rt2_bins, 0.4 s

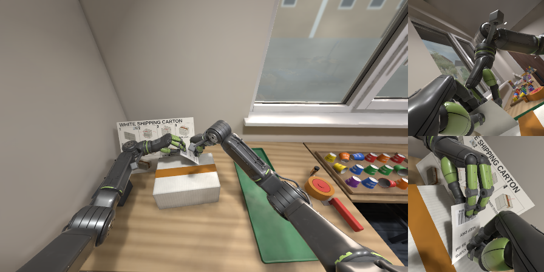R 566 -14 200, 5 2 -100, 82 57 5, 0, tips 15 43 124, 22 52 126, 4 52 125, -13 51 122, -28 53 109. L 575 54 225, 7 -83 -55, -3 55 -83, 0, tips 16 -42 124, 21 -52 125, 5 -53 125, -12 -50 120, -27 -50 110. Base. Head -5 38. Camera 111 -7 664, 79 -6 -62, -8 -100 0

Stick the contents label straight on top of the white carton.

0 130 142 118 128 130 128 255 128 128 128 128 129 129 128 128 128 128 128 128 128 128 128 128 136 110 108 127 128 255 128 128 128 128 128 128 128 128 128 128 128 128 128 128 128 128 128 128 128 128
